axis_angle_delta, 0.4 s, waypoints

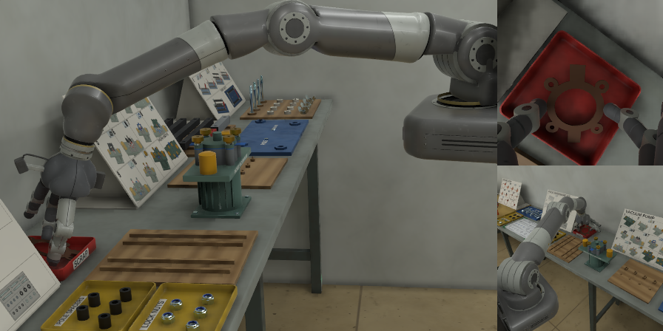R 746 526 42, 31 20 -93, 71 -70 9, 78, tips 0 -58 176, 30 116 165, 0 43 178, -30 116 164. Base. Camera -161 1557 541, 41 -87 -27, -91 -41 -6

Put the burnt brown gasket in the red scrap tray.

position: 0.0 -0.1 -0.9; gripper: 8.2; thumb: 0.0 -0.3 0.0; index: 0.0 0.1 0.0; middle: 0.0 0.2 0.0; ring: 0.0 0.1 -0.1
base: 0.0 0.0 0.0
